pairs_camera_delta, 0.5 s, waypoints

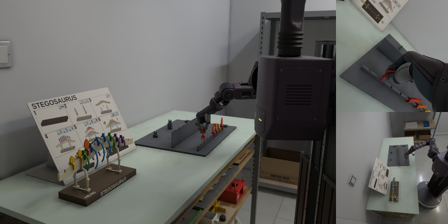R 153 79 1405, 0 98 22, -90 -10 43, 0, tips 12 32 105, 20 44 106, 5 45 106, -8 34 49, -18 34 44. Base. Camera 474, 0 -98 -22

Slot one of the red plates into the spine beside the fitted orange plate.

position x=-97 y=-45 z=-42 rotation rx=-0.1 ry=+0.4 rz=+0.1 grip=-1 thumb thumb_x=+1 thumb_y=+10 thumb_z=-4 index index_x=-1 index_y=-6 index_z=-2 middle middle_x=-1 middle_y=-6 middle_z=-3 ring ring_x=+0 ring_y=+1 ring_z=-1 little little_x=+0 little_y=+1 little_z=-1 | base forward=+0 left=+0 turn_left=+0.0
